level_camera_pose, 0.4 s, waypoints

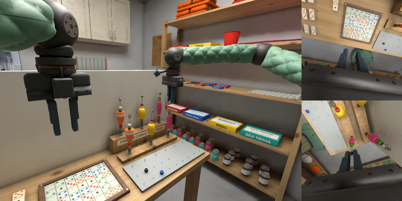R 108 172 702, 0 100 0, -52 0 85, 11. L -189 144 300, 0 100 0, 77 0 63, 24. Camera 401, 1 25 97, 100 -3 0
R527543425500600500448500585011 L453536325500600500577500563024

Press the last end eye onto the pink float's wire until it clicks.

R527547426500600500449500586000 L453536325500600499577500563024
